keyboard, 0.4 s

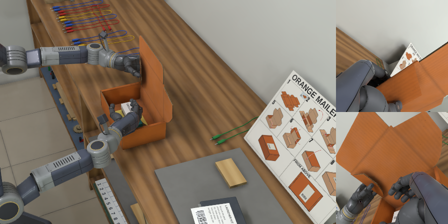R -114 998 1183, -26 8 96, 96 -4 27, 52, tips 15 13 125, 21 80 126, 4 81 126, -12 81 122, -26 84 109. L -52 968 1328, 43 0 -90, -90 0 -43, 17, tips 15 -29 124, 21 -61 125, 4 -61 125, -12 -67 121, -27 -67 109. Base. Camera 1925, 3 65 76, 100 -4 0

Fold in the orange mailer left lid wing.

L> d1 f2 x1 ring 0 -1 0
